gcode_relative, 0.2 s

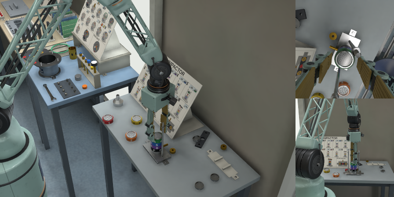R 625 -228 978, 0 0 -100, -97 -26 0, 67. Camera 6 -1200 2047, 40 68 -61, 86 -51 0

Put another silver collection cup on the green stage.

G91 G1 X2.6 Y-10.7 Z13.8
